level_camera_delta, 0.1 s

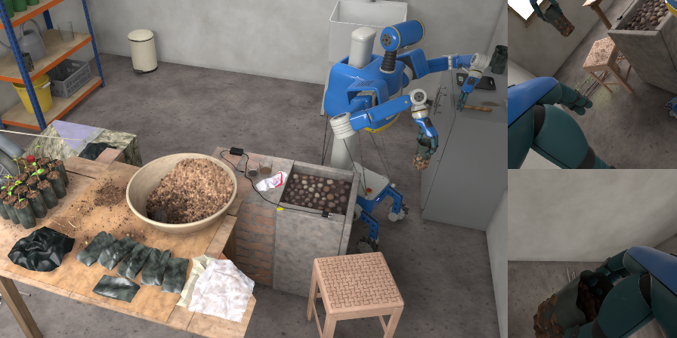R 742 1150 1558, 0 100 0, 42 0 -91, 60, tips 16 10 125, 21 86 126, 4 84 125. L 1079 1201 2012, 0 100 0, 51 0 86, 96, tips 15 12 123, 21 -106 124, 4 -106 125. Base. Camera 2137, 0 63 77, 100 0 0

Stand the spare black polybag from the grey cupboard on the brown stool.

R490506489500502500485t500511499i500493500m500496500 L500500500 B500500500
